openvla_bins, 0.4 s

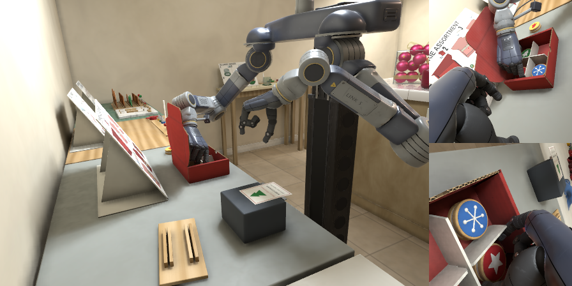R -72 85 964, -23 97 11, 66 24 -72, 41, tips 15 8 125, 21 83 125, 6 45 63, -10 43 56, -22 42 51. L 110 -25 780, -13 90 41, 84 32 -44, 37, tips 15 -11 124, 15 -82 125, 6 -43 74, -10 -40 66, -21 -39 59. Base. Camera 397, -6 -95 -30

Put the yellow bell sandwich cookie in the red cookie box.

128 96 119 128 128 128 108 128 128 128 128 128 128 128 128 128 128 128 128 128 128 128 128 128 128 128 128 128 98 128 128 128 128 128 128 128 128 128 128 128 128 128 128 128 128 128 128
